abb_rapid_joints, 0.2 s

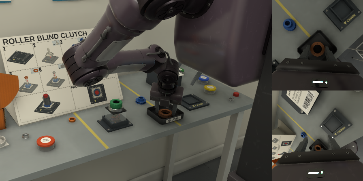R joints 91 72 -121 116 -40 -13 -7, 442 -257 120, 29 23 -93, -67 -64 -37, 70. L joints 44 10 -85 86 -43 -49 -96, 392 -135 27, 28 -31 -91, -75 -66 0, 51. Torso joints 805. Base. Camera -384 603 594, 72 -55 -42, -58 -81 7
T_ROB_R: MoveAbsJ [91.2,71.6,-121.3,115.7,-39.9,-12.5,-7.4], vmax, fine, tool0;
T_ROB_R: g_MoveTo 69.7;
T_ROB_L: MoveAbsJ [43.5,10.3,-85.4,85.9,-43.4,-48.5,-95.8], vmax, fine, tool0;
T_ROB_L: g_MoveTo 51.1;
Set_torso [805.1];
Set_base [0.0,0.0,0.0];

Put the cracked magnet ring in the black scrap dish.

T_ROB_L: MoveAbsJ [43.4,10.1,-85.6,85.4,-42.9,-48.5,-95.8], vmax, fine, tool0;
T_ROB_L: g_MoveTo 66.1;
Set_base [-0.1,-0.1,0.0];
